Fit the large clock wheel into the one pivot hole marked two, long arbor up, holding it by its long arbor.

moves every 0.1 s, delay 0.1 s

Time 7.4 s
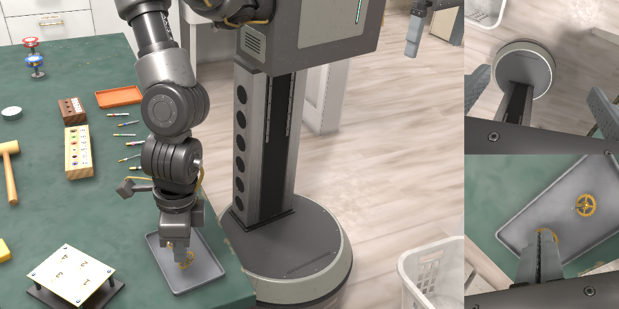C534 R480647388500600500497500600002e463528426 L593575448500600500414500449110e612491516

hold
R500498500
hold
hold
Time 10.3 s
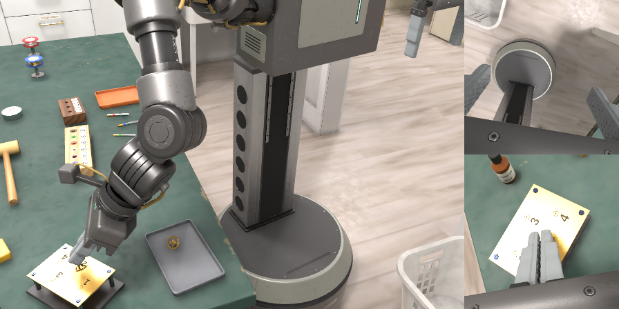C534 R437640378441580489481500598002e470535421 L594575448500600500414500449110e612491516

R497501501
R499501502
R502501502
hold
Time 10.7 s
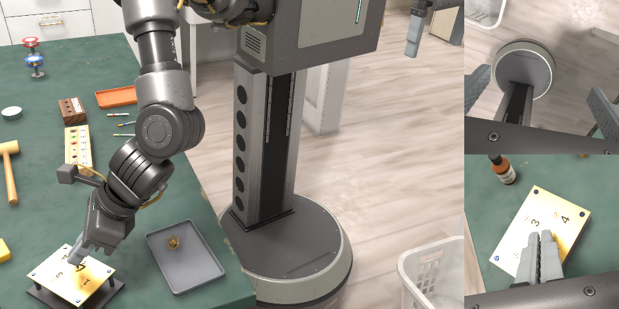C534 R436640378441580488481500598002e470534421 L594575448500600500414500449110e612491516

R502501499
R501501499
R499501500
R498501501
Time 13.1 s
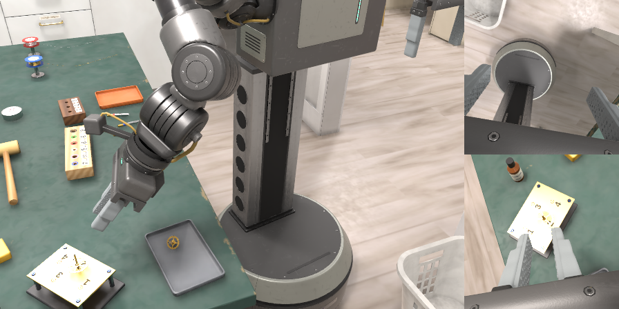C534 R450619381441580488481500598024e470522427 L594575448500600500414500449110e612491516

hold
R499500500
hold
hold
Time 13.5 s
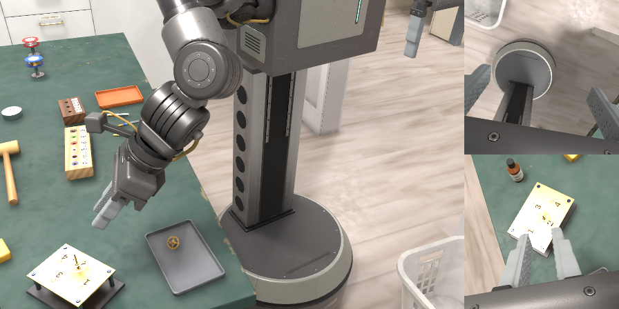C534 R450619381441580489481500598024e470522427 L593575448500600500414500449110e612491516

hold
hold
hold
hold
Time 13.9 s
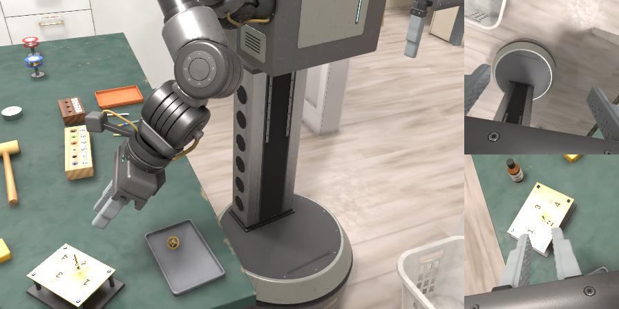C534 R450619381441580489481500598024e470522427 L593575448500600500414500449110e612491516

hold
hold
hold
hold
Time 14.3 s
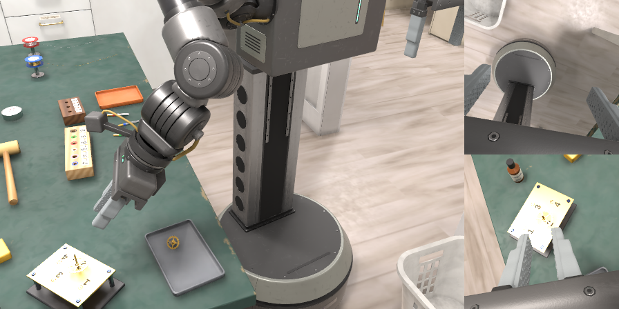C534 R450619381441580489481500598024e470522427 L594575448500600500414500449110e612491516

done
